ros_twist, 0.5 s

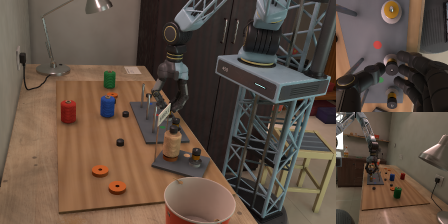R 450 -41 85, 1 0 -100, -94 34 -1, 24, tips 0 -25 176, 30 17 176, 0 23 178, -30 15 177. Camera 1171 1010 623, -52 -75 -41, -85 52 11

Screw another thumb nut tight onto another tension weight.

twist: {linear: {x: 0.000, y: 0.000, z: 0.000}, angular: {x: 0.00, y: -0.01, z: -0.22}}
gripper: {position: 0.032}
thumb: {thumb_x: 0.000, thumb_y: -0.009, thumb_z: 0.001}
index: {index_x: 0.000, index_y: 0.007, index_z: 0.000}
middle: {middle_x: 0.000, middle_y: 0.006, middle_z: 0.000}
ring: {ring_x: 0.000, ring_y: 0.007, ring_z: 0.000}
